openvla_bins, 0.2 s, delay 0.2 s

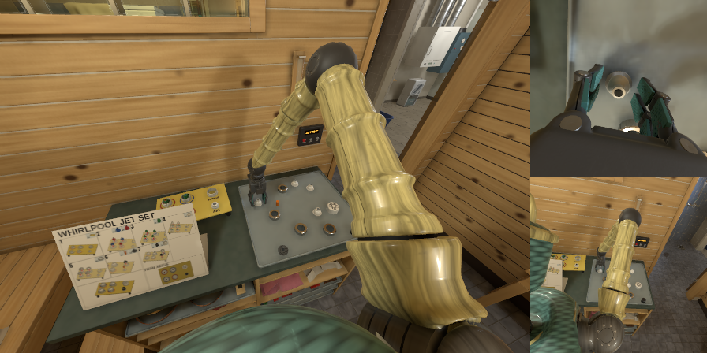R -39 129 960, 0 77 64, 96 -17 22, 58. Base. Head -22 40. Camera 753, 0 -77 -64

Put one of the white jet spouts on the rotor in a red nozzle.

128 128 127 128 128 128 41 128 128 128 128 128
